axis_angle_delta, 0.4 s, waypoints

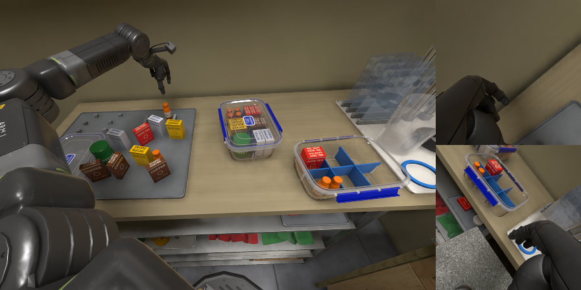R 459 -397 1022, 0 0 -100, 50 86 0, 96, tips 15 -12 123, 21 106 124, 4 106 125, -13 107 122, -28 104 102. L 531 600 986, 0 0 -100, -88 -48 0, 43, tips 15 -7 125, 16 -86 126, 6 -43 74, -10 -40 66, -22 -39 60. Base. Head 34 43. Camera 100 46 1337, 55 40 -73, 55 -83 -4

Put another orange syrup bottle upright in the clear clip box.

right position: 0.0 -0.1 0.0; rotation: 0.97 0.22 -0.01 0.1; thumb: 0.0 0.0 0.0; index: 0.0 0.0 0.0
left position: -0.8 -0.3 -0.2; rotation: -0.08 0.04 -1.00 0.8; gripper: 2.9; thumb: 0.0 -1.1 0.0; index: -0.1 1.0 0.0; middle: 0.0 0.0 0.0; ring: 0.0 0.0 -0.1; little: 0.0 0.0 0.1
base: 0.0 0.0 0.0
